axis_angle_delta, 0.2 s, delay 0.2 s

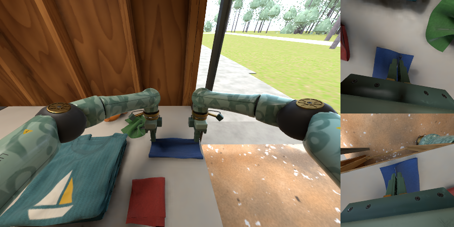R 591 -128 877, -13 1 -99, -99 0 13, 3. L 599 83 871, -14 0 -99, 99 0 -14, 5. Base. Head 0 36. Camera 184 0 1319, 81 0 -58, 0 -100 0

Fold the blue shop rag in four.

right position: 1.1 -0.1 -2.1; rotation: -0.07 -1.00 -0.04 0.4; gripper: 0.0
left position: 1.2 -0.2 -2.2; rotation: 1.00 0.02 0.02 0.5; gripper: 0.7
base: 0.0 0.0 0.0
